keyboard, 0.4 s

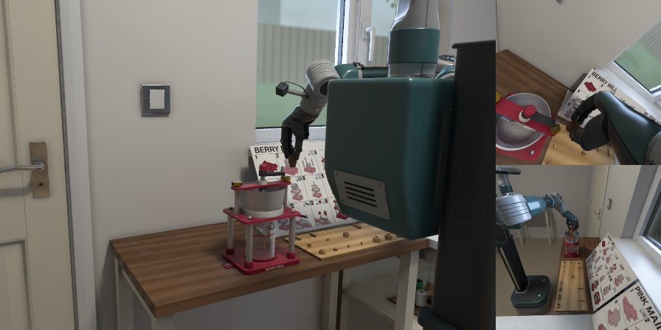R 122 167 1111, -1 100 0, -40 -1 91, 14, tips 14 30 124, 24 59 126, 7 60 125, -10 42 56, -22 42 51. Base. Camera 445, 0 18 98, 100 -2 0

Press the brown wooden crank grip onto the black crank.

> a24 r12 s15 x14
